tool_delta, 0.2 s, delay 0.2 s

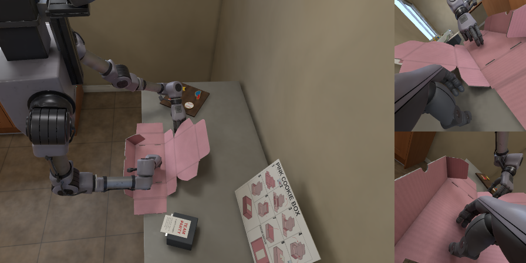R -129 1234 776, 9 100 1, 3 -1 100, 42, tips 15 19 125, 23 76 125, 5 75 126, -11 40 66, -27 38 60. L -21 1218 1054, 5 99 -15, -21 16 96, 42, tips 15 -18 124, 23 -75 125, 5 -75 125, -11 -40 66, -27 -38 59. Base. Camera 1252, 6 76 65, 100 -8 0

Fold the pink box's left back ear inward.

R505499512498500499499t501501500i500499500m500501500r500500501l500500500 L536506484500485500499t500500500i500499500m500500500r500500499l500500500 B500500500
